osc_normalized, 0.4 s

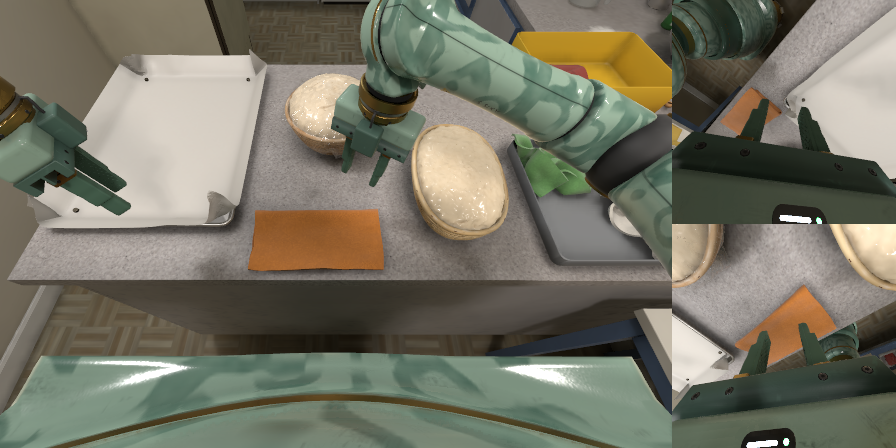R 423 -40 141, -1 15 -99, -46 -88 -13, 40. L 348 301 183, 0 -26 -97, 85 51 -14, 41. Base. Head 0 60. Camera 119 0 497, 50 0 -87, 0 -100 0

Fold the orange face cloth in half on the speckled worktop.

[-0.003, 0.097, -0.014, -0.042, 0.028, -0.196, 0.28, 0.000, 0.000, 0.000, 0.000, 0.000, 0.000, 0.26, 0.000, 0.000, 0.000, 0.000, 0.000]
